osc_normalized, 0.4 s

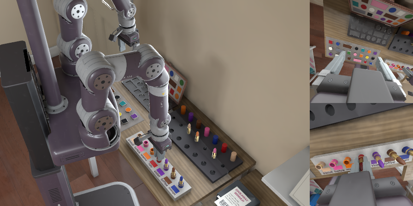R 279 -152 59, -1 0 -100, 26 -96 0, 13. L 293 275 254, 1 0 -100, 35 -94 0, 94. Base. Camera -28 -1000 1260, 23 67 -71, 94 -33 -1

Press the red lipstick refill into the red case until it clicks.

[0.005, -0.002, 0.074, 0.000, 0.000, 0.000, 1.00, 0.001, 0.000, 0.000, 0.000, 0.000, 0.000, -1.00, 0.000, 0.000, 0.000]
